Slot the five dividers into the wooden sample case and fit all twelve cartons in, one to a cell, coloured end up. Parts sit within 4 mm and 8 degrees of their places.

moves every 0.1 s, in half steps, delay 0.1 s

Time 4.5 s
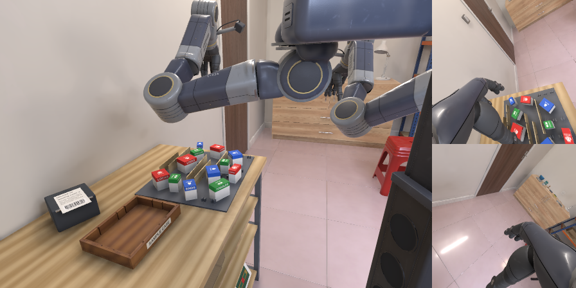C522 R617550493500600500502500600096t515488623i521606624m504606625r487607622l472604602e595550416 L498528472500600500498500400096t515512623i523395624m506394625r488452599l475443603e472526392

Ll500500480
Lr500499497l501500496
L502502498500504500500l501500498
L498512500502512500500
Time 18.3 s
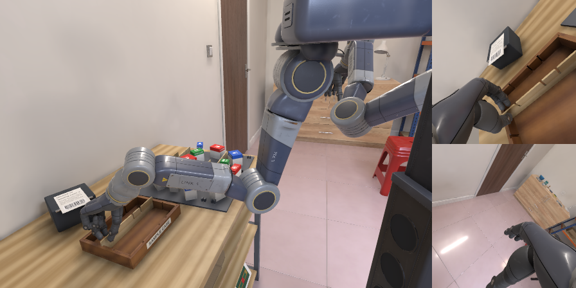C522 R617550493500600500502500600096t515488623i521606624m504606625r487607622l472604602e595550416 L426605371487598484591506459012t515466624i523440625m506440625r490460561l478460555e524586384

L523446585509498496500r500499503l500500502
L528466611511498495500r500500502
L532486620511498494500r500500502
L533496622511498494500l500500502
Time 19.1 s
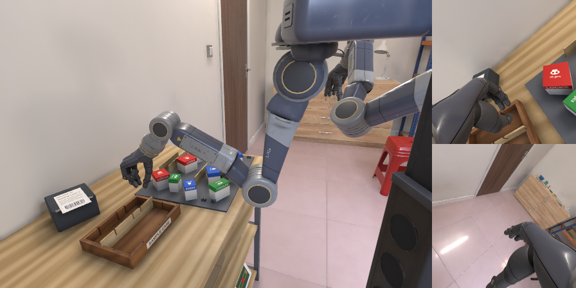C522 R617550493500600500502500600096t515488623i521606624m504606625r487607622l472604602e595550416 L437596419494600498593505463012t515467624i523440625m506440625r490459566l479461559e527587390

L533498622511498494500e490494519
L530498620511498495500
L531498622511498495500
L533498622513498495500
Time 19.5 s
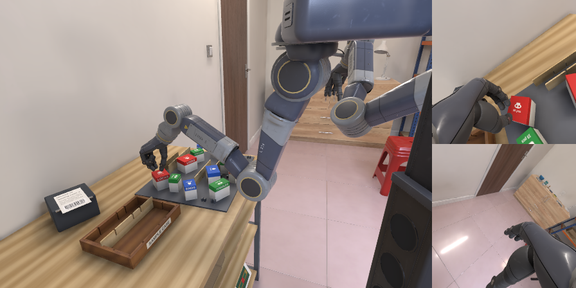C522 R617550493500600500502500600096t515488623i521606624m504606625r487607622l472604602e595550416 L444596447499600505593503464012t515467624i523440625m506440625r490459566l479461559e525585395

L532498620513498495500
L532498620511498494500
L531496622511500494500
L531496622511500495500
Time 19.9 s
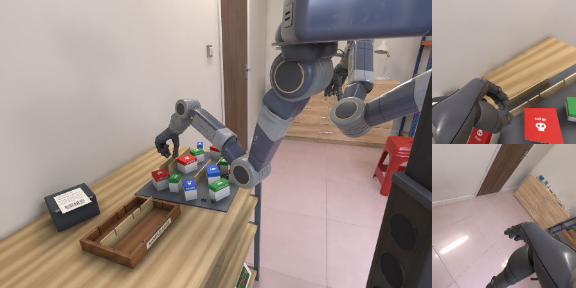C522 R617550493500600500502500600096t515488623i521606624m504606625r487607622l472604602e595550416 L451596474503599513594501466012t515467624i523440625m506440625r490459566l479461559e522582405

L532498620511498495500
L532502616511498495500
L530506608511498495500e487464552
L522510581507498496500
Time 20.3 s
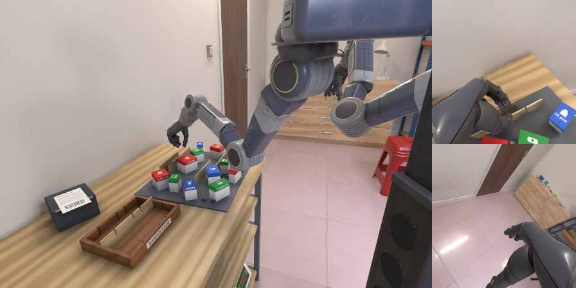C522 R617550493500600500502500600096t515488623i521606624m504606625r487607622l472604602e595550416 L458597502507598521594500467012t515467624i523440625m506440625r490459566l479461559e519575417

L515514548506500499500
L506508519504500499500
L503502503
hold
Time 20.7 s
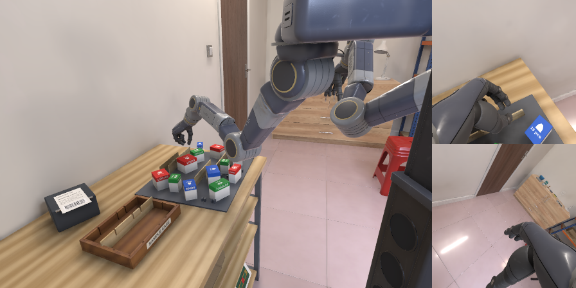C522 R617550493500600500502500600096t515488623i521606624m504606625r487607622l472604602e595550415 L461599512509597524595500468012t515467624i523440625m506440625r490459566l479461559e518571423

hold
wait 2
L501496496
hold
L503498495
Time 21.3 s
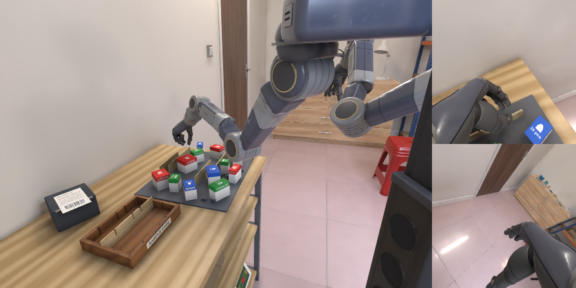C522 R617550493500600500502500600096t515488623i521606624m504606625r487607622l472604602e595550416 L461599511509597524595500468012t515467624i523440625m506440625r490459566l479461559e518571423

hold
L502498498
hold
L502502498
L503514497
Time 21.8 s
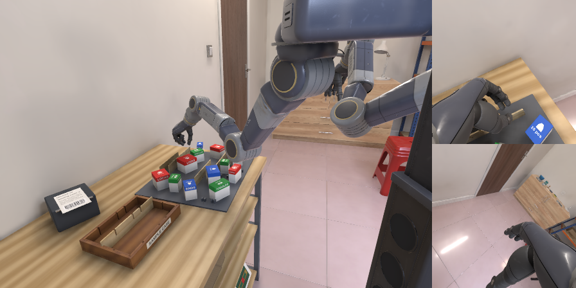C522 R617550493500600500502500600096t515488623i521606624m504606625r487607622l472604602e595550416 L461599511509597524595500468012t515467624i523440625m506440625r490459566l479461559e518571423

L504526499
L502536500
L502534498502500502500t500495500i500505500m500505500
L502526498
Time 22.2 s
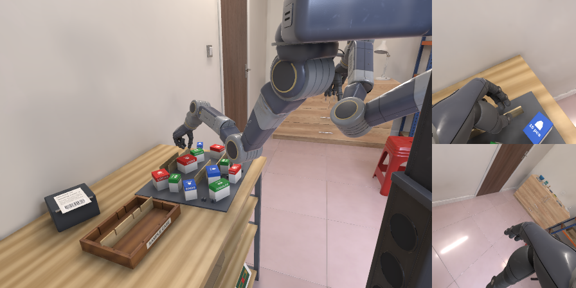C522 R617550493500600500502500600096t515488623i521606624m504606625r487607622l472604602e595550416 L461605511509597524595500468012t515467624i523440625m506440625r490459566l479461559e519572422

L502514498t500495500i500505500m500505500
L502504498500500500500t500495500i500505500m500505500
Lt500495500i500505500m500505500
Lt500498499i500501499m500500499
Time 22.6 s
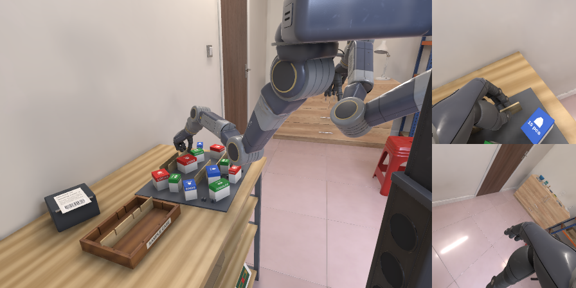C522 R617550493500600500502500600096t515488623i521606624m504606625r487607622l472604602e595550416 L461609511508597525595500468001t515462625i524445626m507445625r490459566l479461559e520573421

Lt500494497i499502498m499501498r500500499
Lt501489496i499503498m499503498r500500497l500500497
Lt501489496i499505498m499505498
Lr500500497
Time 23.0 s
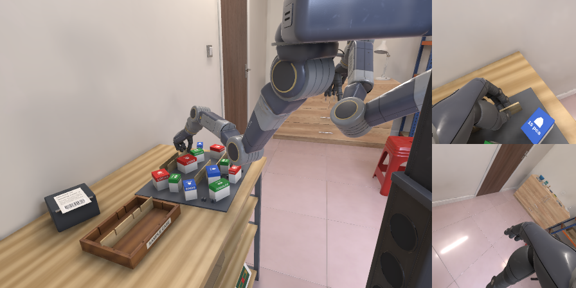C522 R617550493500600500502500600096t515488623i521606624m504606625r487607622l472604602e595550416 L461609511508597525595500468000t515460624i523446625m506445625r490459565l479460558e520573421

Li499506498m500506497r500500497l501499498
Ll501499498
Lr500500497l501499498
Lm500505498l500500498
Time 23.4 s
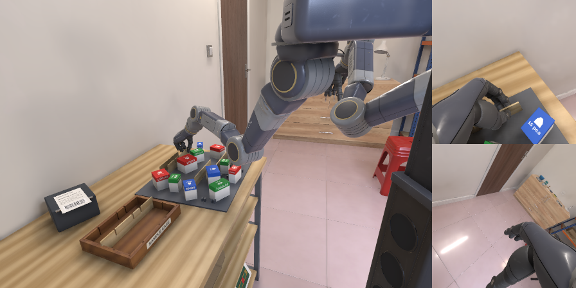C522 R617550493500600500502500600096t515488623i521606624m504606625r487607622l472604602e595550416 L461609511508597525595500468000t515460624i524446625m506446625r490460561l479460555e520573421

Lr500499497l500500498
L502486498
L502462498r500499498l500499498
L501432494
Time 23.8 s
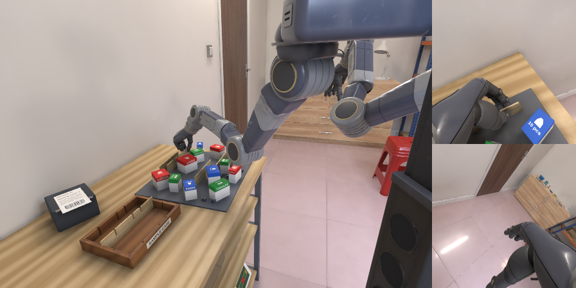C522 R617550493500600500502500600096t515488623i521606624m504606625r487607622l472604602e595550416 L461608511508597525595500468000t515460624i524446625m507446625r490459558l479459553e520573421

L500404484500498500500r499499498
L494408456500480500500
L489436421500452498500
L487470394500434498500
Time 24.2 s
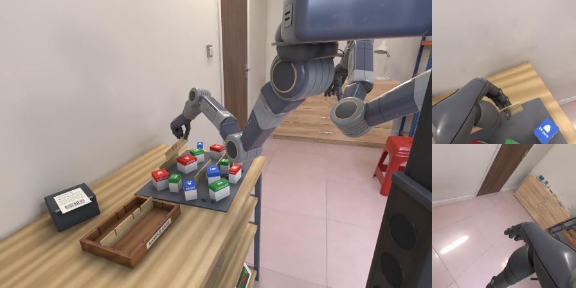C522 R617550493500600500502500600096t515488623i521606624m504606625r487607622l472604602e595550416 L459590505505596526598500478000t515460624i524446625m507446625r490458556l478458551e519571422

L485490385500428498500
L484498381500426498500
L484500381498426498500
L484500381498426498500
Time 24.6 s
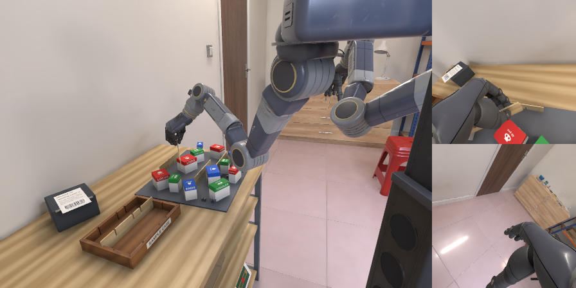C522 R617550493500600500502500600096t515488623i521606624m504606625r487607622l472604602e595550416 L455587480493596526595499532000t515460624i524446625m507446625r490458556l478458551e523576418

L483500383498426498500e494504491
L483500383497426497500
L482500381497426497500
L481498383498426498500
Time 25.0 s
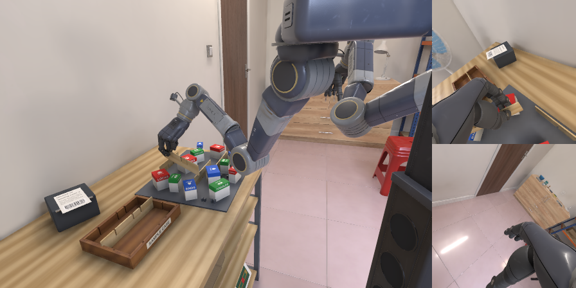C522 R617550493500600500502500600096t515488623i521606624m504606625r487607622l472604602e595550416 L451587454482597518564497577000t515460624i524446625m507446625r490458556l478458551e523578415

L481498383498426498500e494488518
L481498383497424497500e502480536
L483500383497426497500e498470546
L481500383495426497500e486460548
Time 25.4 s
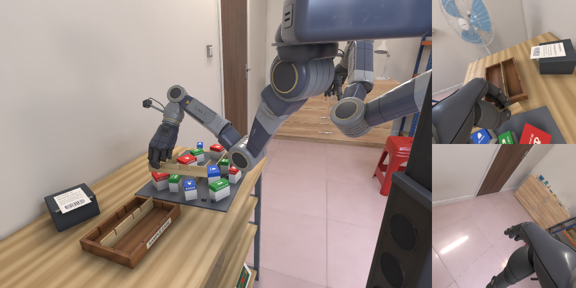C522 R617550493500600500502500600096t515488623i521606624m504606625r487607622l472604602e595550416 L446587429477597506513497599000t515460624i524446625m507446625r490458556l478458551e522575419

L481500383495426497500e471450547
L481500383495428497500e454440543
L481500383495428497500e438428534
L479500384495428497500e420418519
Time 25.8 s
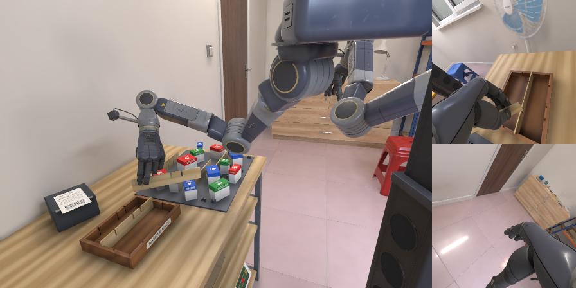C522 R617550493500600500502500600096t515488623i521606624m504606625r487607622l472604602e595550416 L442587403481598491459500591000t515460624i524446625m507446625r490458556l478458551e516565429

L479500384495428497500e403410497
L480508390495428497500e397414469
L482526400496432499500e400434438
L485538423498448498500t502490497m499506497r500499500e426466426
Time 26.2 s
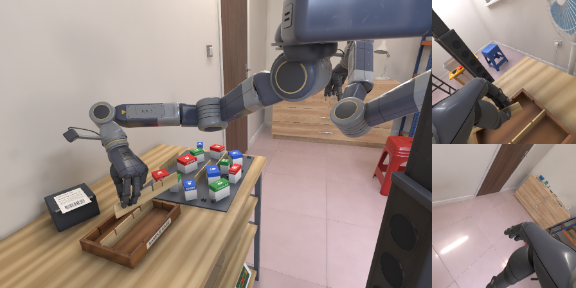C522 R617550493500600500502500600096t515488623i521606624m504606625r487607622l472604602e595550416 L437589378492598481417504556000t515460624i524446625m507446625r490458556l478458551e496546428

L493540459498470500500
L501530485498486500500
L503512497
hold
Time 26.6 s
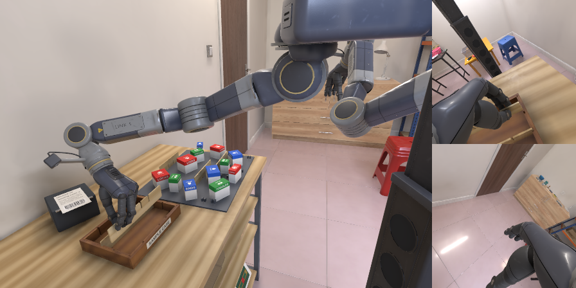C522 R617550493500600500502500600096t515488623i521606624m504606625r487607622l472604602e595550416 L436597370497597478407506537000t515460624i524446625m506446625r490457556l478458551e485543416

hold
hold
L502502498502500500500
L502506498
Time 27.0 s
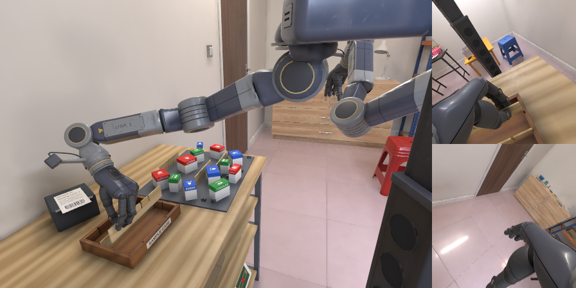C522 R617550493500600500502500600096t515488623i521606624m504606625r487607622l472604602e595550416 L436597370497597478407506537000t515460624i524446625m506446625r490457556l478458551e485543416

L502508498502500500500
L503510497504500499500
L503510497
L502510498502502500500
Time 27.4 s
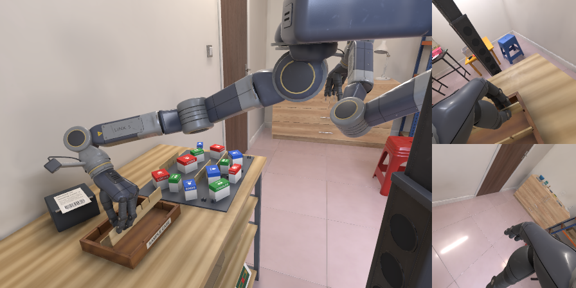C522 R617550493500600500502500600096t515488623i521606624m504606625r487607622l472604602e595550416 L436599370498598480407506537000t515460624i524446625m506446625r490457556l478458551e485543415

L502510498
L503508497502500500500
L502506500
L500506500500500500500
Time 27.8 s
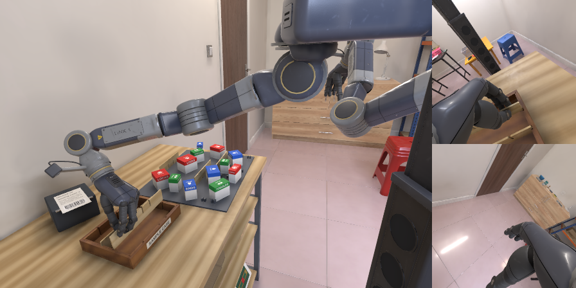C522 R617550493500600500502500600096t515488623i521606624m504606625r487607622l472604602e595550416 L436602370498598481408506538000t515460624i524446625m506446625r490457556l478458551e484544414

L500504498
L502504498
L503504497
L503504497
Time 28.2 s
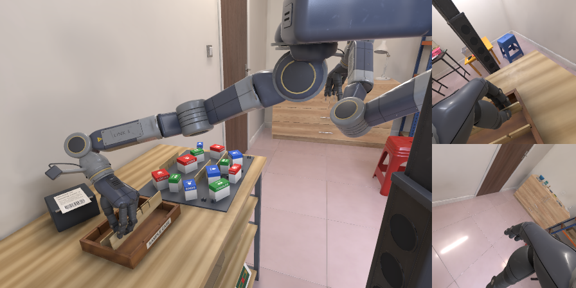C522 R617550493500600500502500600096t515488623i521606624m504606625r487607622l472604602e595550416 L436603370498598480408506538000t515460624i524446625m506446625r490457556l478458551e484544413

L503502497
L502502498500498500500
L502502498
L502502498500502500500
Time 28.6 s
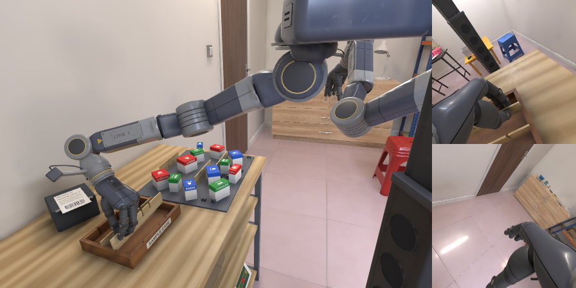C522 R617550493500600500502500600096t515488623i521606624m504606625r487607622l472604602e595550416 L436604370498598480407506537000t515460624i524446625m506446625r490457556l478458551e484545413

L504502499
L504502501497500503500
L502506500
L502508500498500500500
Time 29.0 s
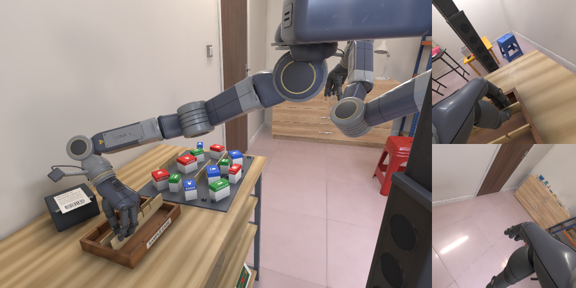C522 R617550493500600500502500600096t515488623i521606624m504606625r487607622l472604602e595550416 L436605370497598479408506538000t516460624i524446625m506446625r490457556l478458551e485545413

L502510500498500500500
L502510500
L504510499
L504510501498500500500
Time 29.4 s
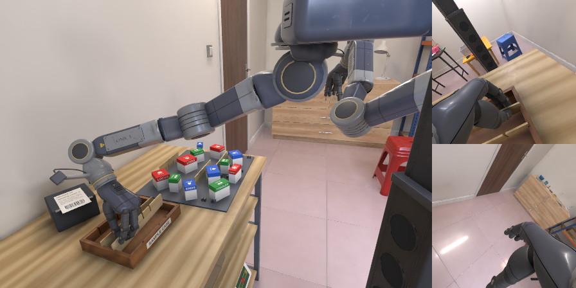C522 R616550493500600500502500600096t515488623i521606624m504606625r487607622l472604602e595550416 L436608370497597478408506538000t516460624i524446625m506446625r490457556l478458551e485546413

L502508502
hold
L502500498
Lt499490496
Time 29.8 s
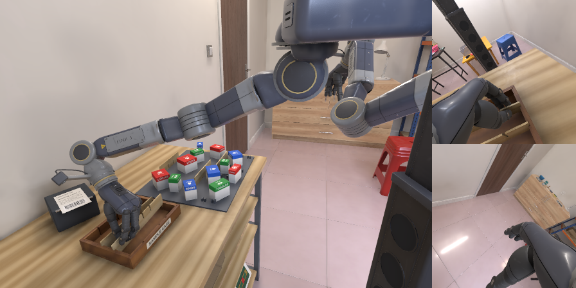C522 R617550493500600500502500600096t515488623i521606624m504606625r487607622l472604602e595550416 L436608370497597476408506538000t516460624i524446625m506446625r490457556l478458551e485547412

L502500500
hold
hold
hold
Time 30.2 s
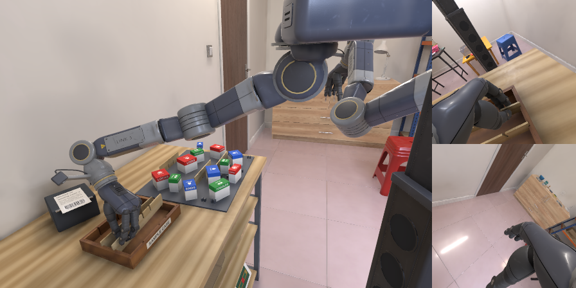C522 R617550493500600500502500600096t515488623i521606624m504606625r487607622l472604602e595550416 L436608370497597477408506538000t516460624i524446625m506446625r490457556l478458551e485547412

hold
L504504501497500503500
L505508503489500506500
L505510503488500509500
L504510501
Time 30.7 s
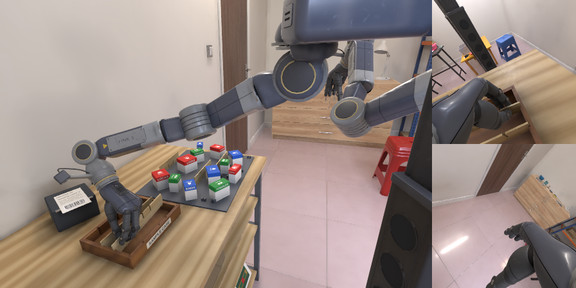C522 R617550493500600500502500600096t515488623i521606624m504606625r487607622l472604602e595550416 L436608370495596473407505537000t516460624i524446625m506447625r490457556l478458551e486548414

hold
hold
L504502499
L504496499
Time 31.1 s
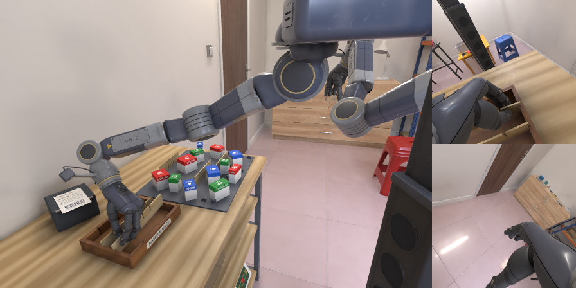C522 R617550493500600500502500600096t515488623i521606624m504606625r487607622l472604602e595550416 L436609370492595470407504537000t516460624i524447625m506447625r490457556l478458551e488549415

L504486499
L504474501
L502466500
L502466500
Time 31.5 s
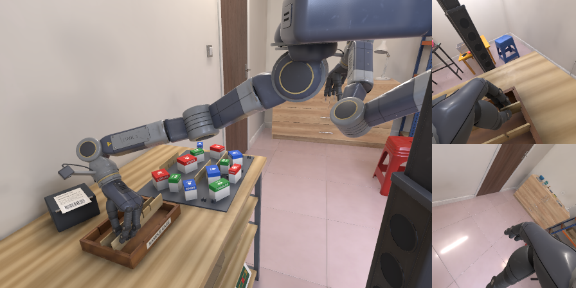C522 R616550493500600500502500600096t515488623i521606624m504606625r487607622l472604602e595550416 L436606370493595470407504537000t516460624i524447625m506446625r490457556l478458551e488549416

L502468498
L502472498
L502480498
L502486498t498490496
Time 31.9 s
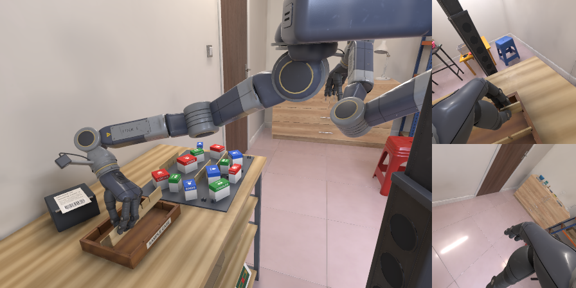C522 R617550493500600500502500600096t515488623i521606624m504606625r487607622l472604602e595550416 L436600371492595470407504537000t516460624i524447625m506446625r490457556l478458551e488547418

hold
hold
hold
hold
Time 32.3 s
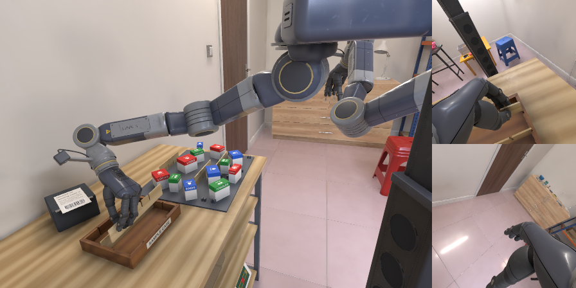C522 R617550493500600500502500600096t515488623i521606624m504606625r487607622l472604602e595550416 L436598371492595470407504537000t515460624i524447625m506446625r490457556l478458551e488546418

hold
L503504497
L503508497498500498500
L502510498498498498500
L502510498
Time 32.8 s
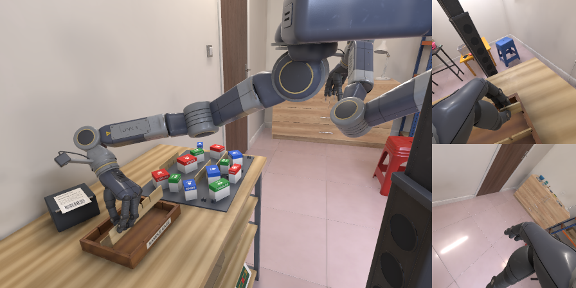C522 R617550493500600500502500600096t515488623i521606624m504606625r487607622l472604602e595550416 L436600370493595469407505537000t515460624i524447625m506446625r490457556l478458551e488547418

L502510500
L502510498
L503508497500498500500
L503508497
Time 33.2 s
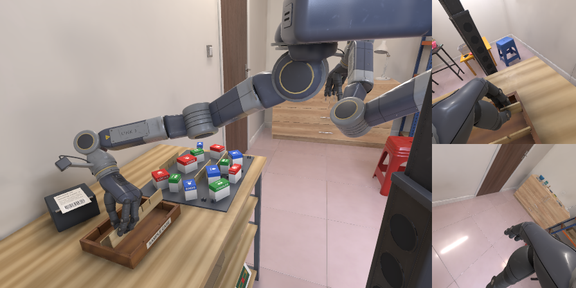C522 R617550493500600500502500600096t515488623i521606624m504606625r487607622l472604602e595550416 L436602370494595469407506536000t515460624i524447625m506446625r490457556l478458551e488547416

L502506498500500500500
L500506498
L502504498
L503504497
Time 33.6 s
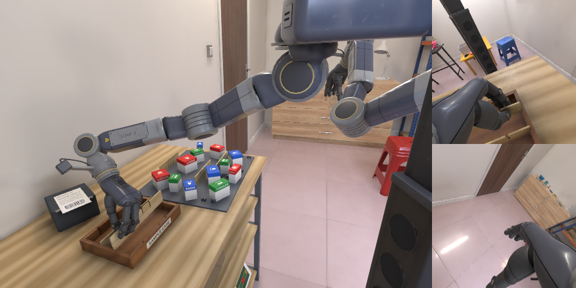C522 R617550493500600500502500600096t515488623i521606624m504606625r487607622l472604602e595550416 L436604370494595469407506536000t515460624i524447625m506446625r490457556l478458551e487548416

L503504497500502500500
L502504498
L502502498500500500500
L502502498500498500500
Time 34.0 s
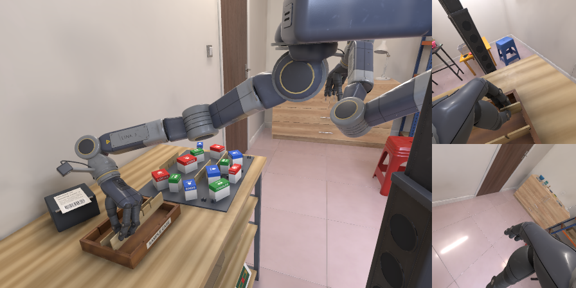C522 R617550493500600500502500600096t515488623i521606624m504606625r487607622l472604602e595550416 L436605370494595468407506536000t515460624i524447625m506446625r490457556l478458551e488549415

hold
L502500500
L502502500498502502500
L502506500497500503500
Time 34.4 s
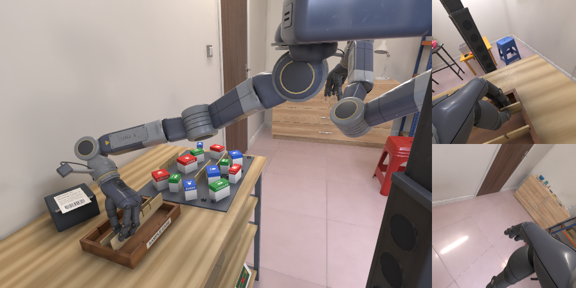C522 R617550493500600500502500600096t515488623i521606624m504606625r487607622l472604602e595550416 L436606370494595468407506536000t515460624i524447625m506446625r490457556l478458551e487548415

L504508499496500501500
L504508499498500500500
L502510500498500500500
L502510500
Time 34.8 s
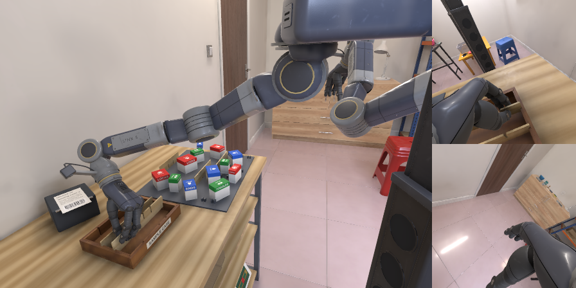C522 R617550493500600500502500600096t515488623i521606624m504606625r487607622l472604602e595550416 L436608370493594466407506536000t515460624i524447625m506446625r490457556l478458551e488550415

L504510499498500502500
L504508499t500490497
L502504500
hold
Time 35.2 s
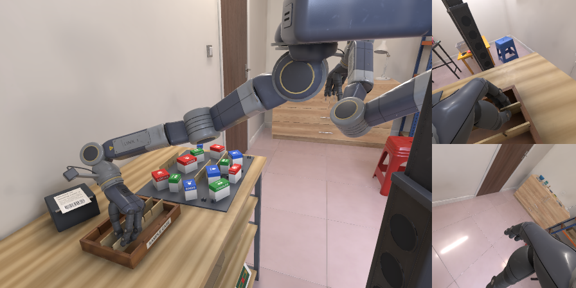C522 R617550493500600500502500600096t515488623i521606624m504606625r487607622l472604602e595550416 L436610370492593465407506536000t515460624i524447625m506446625r490457556l478458551e488551415

hold
L502498498t500495498i499502499m500503498
Lt500500499i500501500m500501500
Lt500502500i500498500m500498500
Lt500502500i500497500m500497500
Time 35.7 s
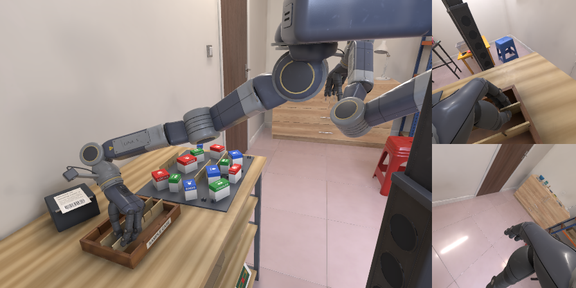C522 R617550493500600500502500600096t515488623i521606624m504606625r487607622l472604602e595550416 L436610370492593465407506536001t515462624i524446625m506446625r490457556l478458551e488551414

Lt500503500i500496500m500496500
Lt500503500i500496500m500496500
L502496498t500503500i500496500m500497500r500501502l500501501
L502492498m500498500r500502506l501502505e497492503
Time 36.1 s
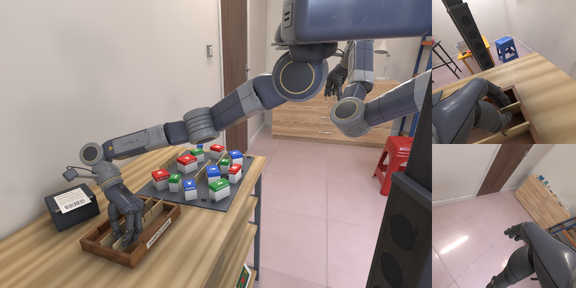C522 R617550493500600500502500600096t515488623i521606624m504606625r487607622l472604602e595550416 L436610370492593465407506536008t515465624i524442625m506441625r490457556l478458551e488551414

L504476499500504500500t500502500r500501504l500501504e503492516
L507460503498514498500m500499500l500501503e519498531
L514450515493538497500r500500502l500500502
L523448532491560496500
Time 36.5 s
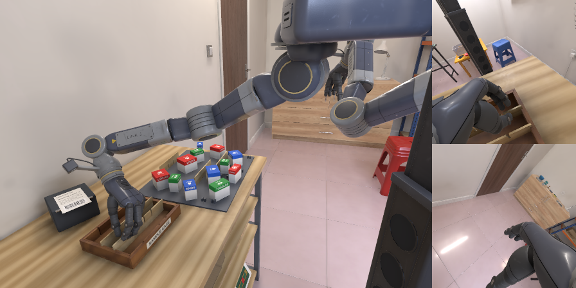C522 R616550493500600500502500600096t515488623i521606624m504606625r487607622l472604602e595550416 L436604371490593464410507543012t515467624i524440625m506440625r490459561l478460556e490550418

L532460550491570496500r500500502
L538474559492572493500r500500502l500500502
L538486561492572492500r500500502e625554528
L538494561492572490500r500500502e623550508
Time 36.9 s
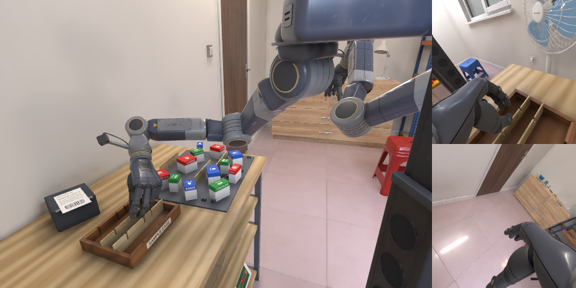C522 R617550493500600500502500600096t515488623i521606624m504606625r487607622l472604602e595550416 L443596383475592469445513582012t515467624i524440625m506440625r490459564l478460558e514561431

L538498563491572488500l501500501e616550487
L538498563491572488500r500501501e608546470
L538498563493572487500r500501501
L536498564495570485500
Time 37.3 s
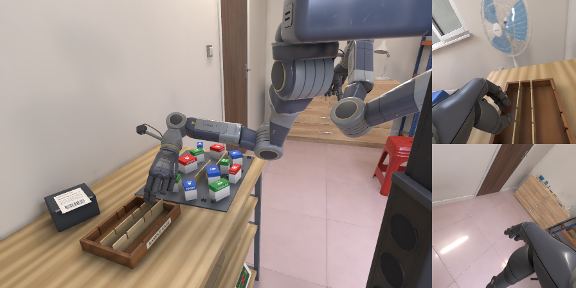C522 R617550493500600500502500600096t515488623i521606624m504606625r487607622l472604602e595550416 L451596398468592479498522598012t515467624i524440625m506440625r490459565l479460559e540572429

L535498564494570483500
L534498562494570481500
L534498562494570481500
L536498564495570479500
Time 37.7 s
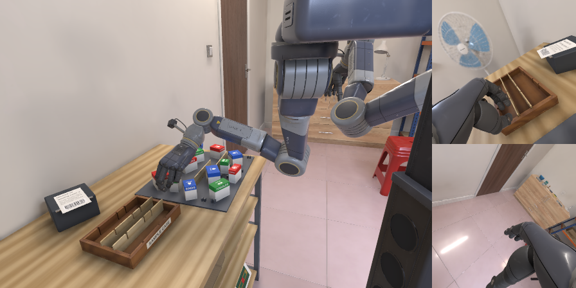C522 R617550493500600500502500600096t515488623i521606624m504606625r487607622l472604602e595550416 L458596412472596491551523583012t515467624i524440625m506440625r490460566l479460559e555580417

L535498564495570477500
L533498565497570476500
L533500565496570474500e505502497
L533500565496568474500
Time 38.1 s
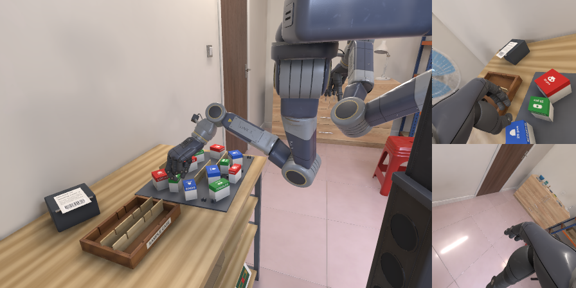C522 R617550493500600500502500600096t515488623i521606624m504606625r487607622l472604602e595550416 L466596427487599499589513543012t515467624i524440625m506440625r490460566l479460559e559583407

L533500566496568474500
L533500565498568472500
L530504563498564472500
L527506558498560472500
